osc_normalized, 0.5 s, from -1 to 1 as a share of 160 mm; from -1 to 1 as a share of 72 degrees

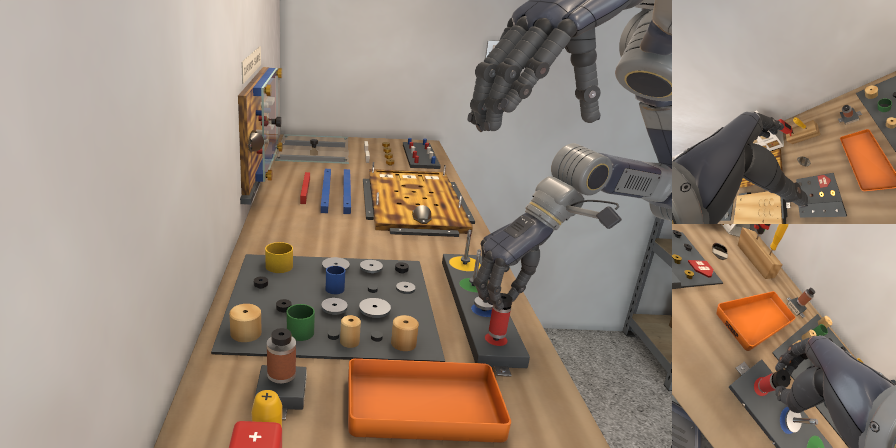R 347 -121 100, -1 1 -100, 100 9 -1, 18, tips 10 31 123, 25 64 124, 6 65 124, -10 42 57, -22 41 52. L 506 106 461, 0 0 -100, -100 0 0, 96, tips 15 12 123, 21 -106 124, 4 -106 125, -13 -107 122, -28 -104 102. Base. Camera 821 569 574, -24 -88 -41, -97 24 4

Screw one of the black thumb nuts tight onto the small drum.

[0.006, 0.014, 0.004, -0.001, -0.001, -0.696, 0.92, 0.019, 0.006, -0.005, 0.000, 0.000, 0.000, 0.001, -0.009, -0.004, 0.000, 0.000, 0.000, 0.000, 0.000, 0.000, 0.000, -0.002, 0.000, 0.000, 0.000, 0.000, -1.00, 0.000, 0.000, 0.000, 0.000, 0.000, 0.000, 0.000, 0.000, 0.000, 0.000, 0.000, 0.000, 0.000, 0.000, 0.000, 0.000, 0.000, 0.000]
